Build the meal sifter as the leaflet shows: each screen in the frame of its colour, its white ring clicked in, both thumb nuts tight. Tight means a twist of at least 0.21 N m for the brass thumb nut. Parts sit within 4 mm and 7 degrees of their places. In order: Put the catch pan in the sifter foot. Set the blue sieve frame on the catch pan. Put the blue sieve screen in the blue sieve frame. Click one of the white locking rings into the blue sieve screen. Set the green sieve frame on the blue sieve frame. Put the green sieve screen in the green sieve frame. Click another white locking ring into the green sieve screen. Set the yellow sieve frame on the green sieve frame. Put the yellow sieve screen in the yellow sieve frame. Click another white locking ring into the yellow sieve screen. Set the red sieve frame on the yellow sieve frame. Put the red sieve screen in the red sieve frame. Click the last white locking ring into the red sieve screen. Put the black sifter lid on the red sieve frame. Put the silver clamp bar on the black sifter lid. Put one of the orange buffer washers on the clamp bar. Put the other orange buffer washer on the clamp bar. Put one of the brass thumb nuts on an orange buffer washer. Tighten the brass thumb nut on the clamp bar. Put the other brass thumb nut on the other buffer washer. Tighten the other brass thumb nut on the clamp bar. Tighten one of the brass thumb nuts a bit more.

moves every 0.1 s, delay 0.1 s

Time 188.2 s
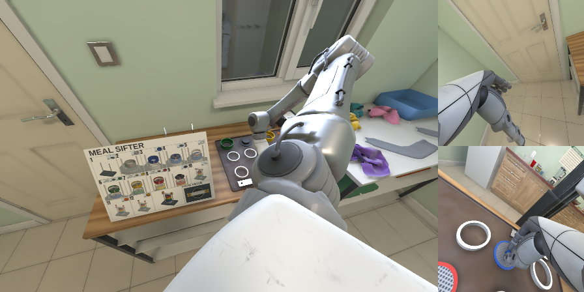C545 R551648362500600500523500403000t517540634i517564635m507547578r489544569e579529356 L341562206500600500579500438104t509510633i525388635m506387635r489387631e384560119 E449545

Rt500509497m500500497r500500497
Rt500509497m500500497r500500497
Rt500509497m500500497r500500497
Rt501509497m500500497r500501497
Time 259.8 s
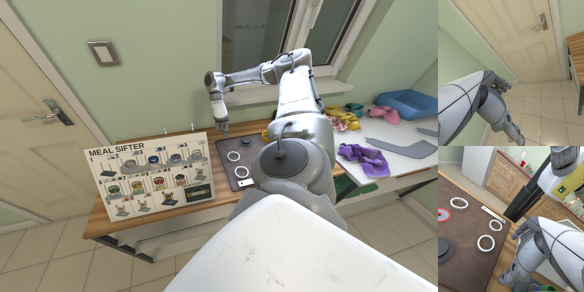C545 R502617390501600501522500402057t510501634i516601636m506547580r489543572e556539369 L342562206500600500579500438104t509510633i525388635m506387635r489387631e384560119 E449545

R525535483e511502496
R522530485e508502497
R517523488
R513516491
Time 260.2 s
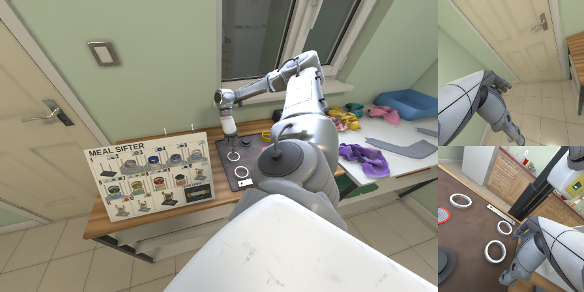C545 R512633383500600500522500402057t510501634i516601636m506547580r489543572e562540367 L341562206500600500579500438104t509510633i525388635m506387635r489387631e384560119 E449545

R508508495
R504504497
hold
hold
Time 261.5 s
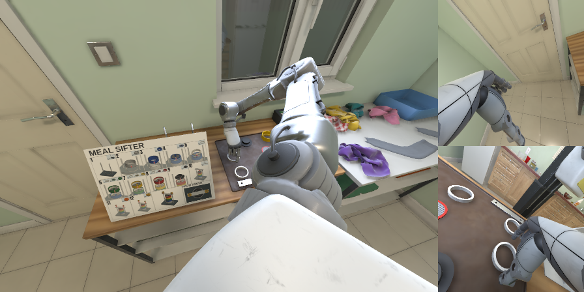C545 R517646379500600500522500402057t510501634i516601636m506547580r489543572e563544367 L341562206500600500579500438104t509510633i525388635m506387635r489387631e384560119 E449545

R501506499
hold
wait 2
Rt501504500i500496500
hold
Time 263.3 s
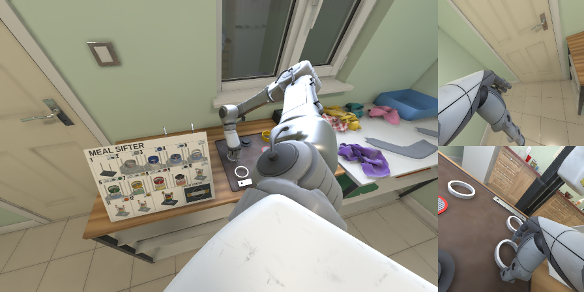C545 R517649379500600500522500402043t512510634i516590636m506547578r489543570e562547367 L341562206500600500579500438104t509510633i525388635m506387635r489387631e384560119 E449545

R501495500t501514499i501487499m500500497r500500497
R500491499t501514499m500500497r500500497
R500485499t501514499m500500497r500500497
R500479499t500514499m500500497r500501497
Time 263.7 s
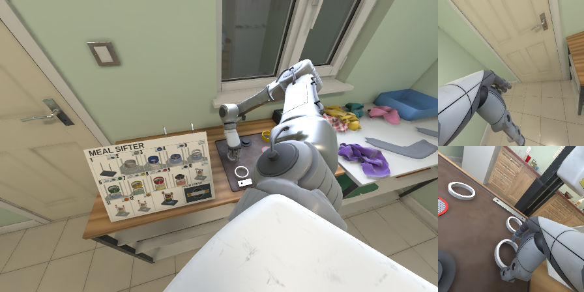C545 R517648379500600500521500402042t512511634i517590635m507548574r489544566e562546367 L341562206500600500579500438104t509510633i525388635m506387635r489387631e384560119 E449545

R500478499t500514499m500500497r500501497
R501482499t500514499m500500497r500501497
R501489499t500514499m500500497
R500494500t500514499m500501497r500501498
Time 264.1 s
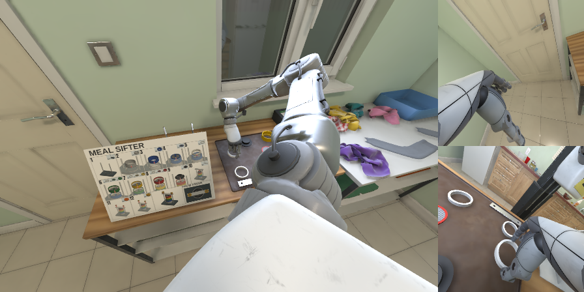C545 R517640379500600500522500402042t512511634i517590635m507548571r489545562e565541366 L341562206500600500579500438104t509510633i525388635m506387635r489387631e384560119 E449545

Rt500514499
Rt500514499r500502499
R501499499t501514499
Rt501514499
R500497500t501514499
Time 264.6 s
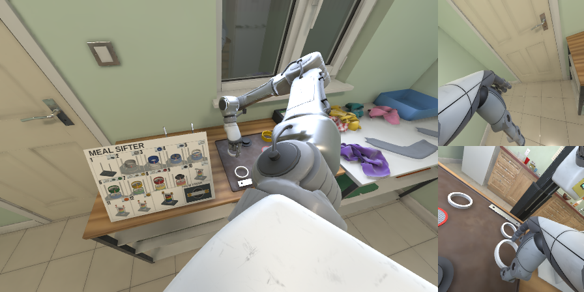C545 R517638379500600500522500402042t512511634i517590635m507549568r489547560e565541365 L341562206500600500579500438104t509510633i525388635m506387635r489387631e384560119 E449545

R493489504t501514499
R485478509t501514499
R478466514t501514499
R474459518t501514499
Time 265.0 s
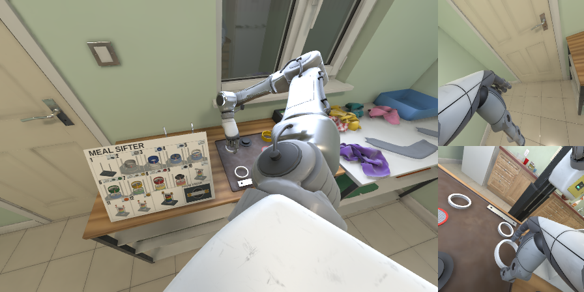C545 R512632382500600500522500402042t512511634i517590635m507549568r489547560e564540366 L341562206500600500579500438104t509510633i525388635m506387635r489387631e384560119 E449545

R471456519t501514499
R471456520t501514499
R471456520t501514499
R471456520500500500500t501514499e471493508
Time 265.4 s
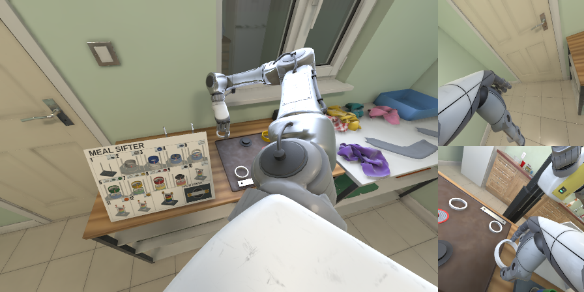C545 R500614390500600500522500402042t512511634i517590635m507549568r489547560e557538368 L341562206500600500579500438104t509510633i525388635m506387635r489387631e384560119 E449545

R470456519t501514499
R469456518t501514499
R464460513t501514499
R459466506t501514499
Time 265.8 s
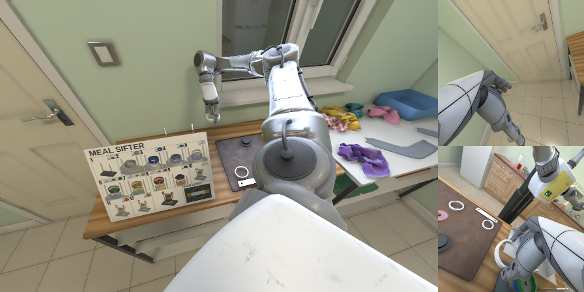C545 R487595398500600499521499402042t512511634i517590635m507549568r489547560e545536371 L342562206500600500579500438104t509510633i525388635m506387635r489387631e384560119 E449545

R453477494501499499500t501514499
R450488484501498500500t501514499
R450499477501498500500t501514499
R453508474500498500500t501514499
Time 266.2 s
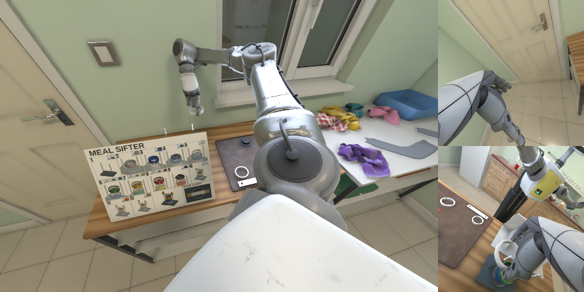C545 R467587395500600500523500403042t512511634i517590635m507549568r489547560e528535373 L342562205500600500579500438104t509510633i525388635m506387635r489387631e384560119 E449545

R459521475t501514499
R466533479500499501500t501514499
R479545486t501514499
R490551493t501514499
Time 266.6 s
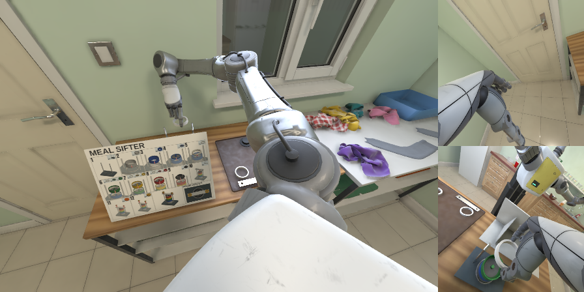C545 R450598386501600500525500403042t512511634i517590635m507549568r489547560e516540373 L342562205500600500579500438104t509510633i525388635m506387635r489387631e384561119 E449545

R498549498500500501500t501514499
R501542499t501514499
R501532499t501514499
R501523499
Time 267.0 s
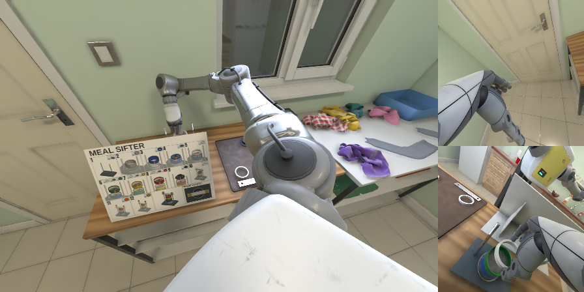C545 R449618384501600499525499403042t512511634i517590635m507549568r489547560e512551373 L342562205500600500579500438104t509510633i525388635m506387635r489387631e384561119 E449545

R501513499
R502506499
R501501500
hold
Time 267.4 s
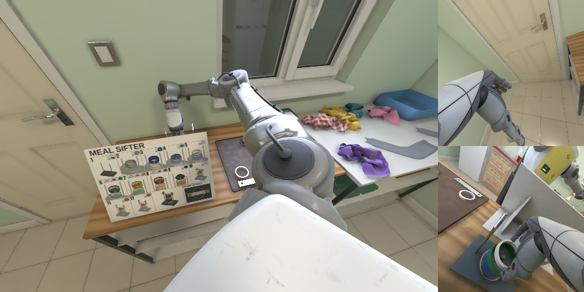C545 R449623384500600500525500403042t512511634i517590635m507549568r489547560e511554373 L342562205500600500579500438104t509510633i525388635m506387635r489387631e384561119 E449545

hold
hold
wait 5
R501502499
R502504499
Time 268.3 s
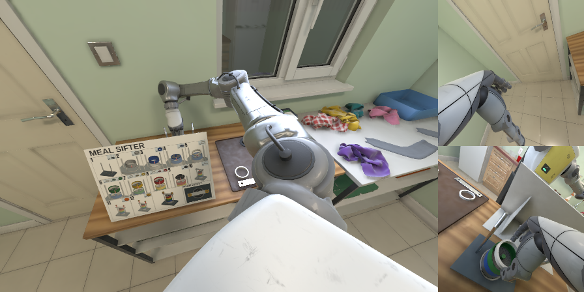C545 R449623385500600500525500403042t512511634i517590635m507549568r489547560e511554373 L342562205500600500579500438104t509510633i525388635m506387635r489387631e384561119 E449545

R502504500
R501503500
R501503499
R501502499t501510500i500490500
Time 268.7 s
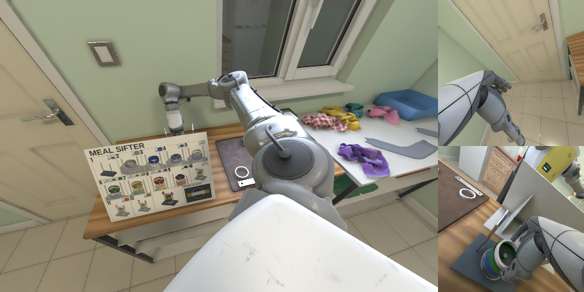C545 R449625385500600500525500403042t512511634i517590635m507549568r489547560e511555373 L342562205500600500579500438104t509510633i525388635m506387635r489387631e384561119 E449545

Rt500503500i500497500
Rt500499500i500501500
hold
Rt500499500i500501500
Rt500499500
Rt499498500i500502500
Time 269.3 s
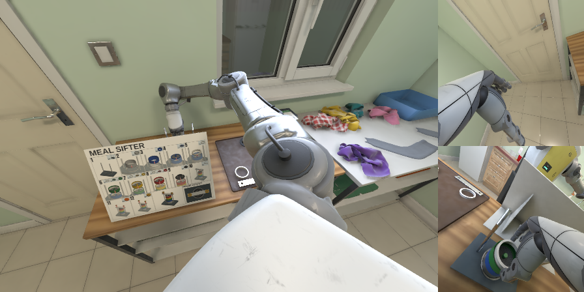C545 R449626384500600500525500403045t512509634i517592635m507549568r489547560e511556373 L342562205500600500579500438104t509510633i525388635m506387635r489387631e384561119 E449545

Ri500502500
Ri500502500m500500501r500499501
R501497500i500502500m500499506r500498505
R501495500t500501500i500498500m500499513r500497511
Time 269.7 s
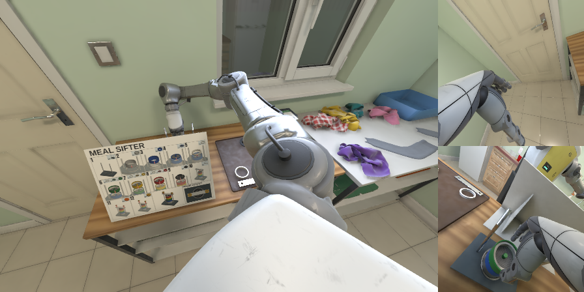C545 R449626384500600500525500403048t512507634i517594635m507549568r489547560e511556373 L342562205500600500579500438104t509510633i525388635m506387635r489387631e384561119 E449545

R501495499t501504500i500495500m500499511
Rt501507500
Rt501504500i500495500
Rt501504500i500494500
